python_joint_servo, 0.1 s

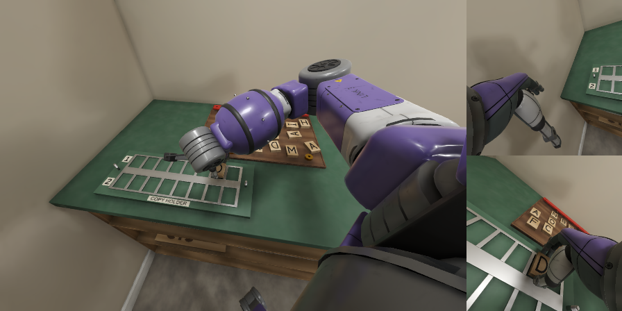R joints 111 51 -104 131 47 -106 130, 431 -221 44, 0 -4 -100, 65 -76 3, 49, tips 15 14 124, 23 78 126, 7 78 125, -10 42 56. L joints 83 39 -16 114 47 -115 30, 525 251 247, 0 0 -100, -100 0 0, 96, tips 15 12 123, 21 -106 124, 4 -106 125, -13 -107 122. Torso joints 417. Base. Head -40 47. Camera 152 -51 448, 52 -44 -73, -64 -76 0
right.servo_j([1.944, 0.888, -1.817, 2.283, 0.816, -1.844, 2.267])
right.gripper.move(0.049)
right.move_thumb(0.015, 0.014, 0.124)
right.move_index(0.023, 0.078, 0.126)
right.move_middle(0.007, 0.078, 0.125)
right.move_ring(-0.010, 0.042, 0.056)
left.servo_j([1.444, 0.678, -0.284, 1.982, 0.817, -2.009, 0.521])
left.gripper.move(0.096)
left.move_thumb(0.015, 0.012, 0.123)
left.move_index(0.021, -0.106, 0.124)
left.move_middle(0.004, -0.106, 0.125)
left.move_ring(-0.013, -0.107, 0.122)
torso.move(0.417)
base.move(0.000, 0.000, 0.000)
head.move(-0.701, 0.822)

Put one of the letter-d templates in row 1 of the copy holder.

right.servo_j([1.935, 0.886, -1.821, 2.278, 0.806, -1.840, 2.270])
right.gripper.move(0.034)
right.move_thumb(0.016, 0.035, 0.121)
right.move_index(0.022, 0.067, 0.124)
right.move_middle(0.006, 0.068, 0.123)
